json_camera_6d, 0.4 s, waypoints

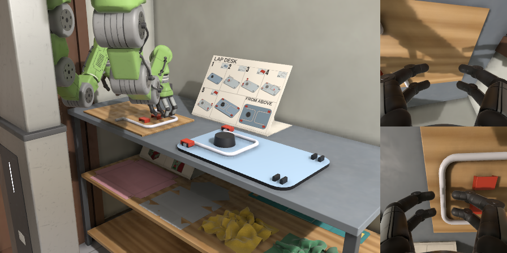R -117 -43 1583, 0 95 32, -69 -23 69, 29, tips 18 -22 130, 18 22 131, -18 22 131, -18 -22 131. L -346 -165 1755, 8 78 62, -71 -39 59, 52, tips 19 34 133, 18 -34 133, -18 -34 133, -18 34 133. Base. Camera 518, 0 -95 -32
{"right": {"position": [-0.117, -0.043, 1.583], "rotation": [-0.724, 0.225, -0.652, -0.690, -0.230, 0.687], "gripper": 0.029, "thumb": [0.018, -0.022, 0.130], "index": [0.018, 0.022, 0.131], "middle": [-0.018, 0.022, 0.131], "ring": [-0.018, -0.022, 0.131]}, "left": {"position": [-0.346, -0.165, 1.755], "rotation": [-0.699, 0.487, -0.524, -0.711, -0.390, 0.585], "gripper": 0.052, "thumb": [0.019, 0.034, 0.133], "index": [0.018, -0.034, 0.133], "middle": [-0.018, -0.034, 0.133], "ring": [-0.018, 0.034, 0.133]}, "base": [0.000, 0.000, 0.000]}

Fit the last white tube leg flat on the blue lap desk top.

{"right": {"position": [-0.115, -0.004, 1.595], "rotation": [-0.718, 0.226, -0.658, -0.696, -0.234, 0.679], "gripper": 0.029, "thumb": [0.018, -0.021, 0.130], "index": [0.018, 0.021, 0.131], "middle": [-0.018, 0.021, 0.131], "ring": [-0.018, -0.021, 0.131]}, "left": {"position": [-0.346, -0.166, 1.754], "rotation": [-0.699, 0.487, -0.524, -0.711, -0.391, 0.585], "gripper": 0.052, "thumb": [0.018, 0.035, 0.133], "index": [0.018, -0.034, 0.133], "middle": [-0.018, -0.034, 0.133], "ring": [-0.018, 0.034, 0.133]}, "base": [0.000, 0.000, 0.000]}
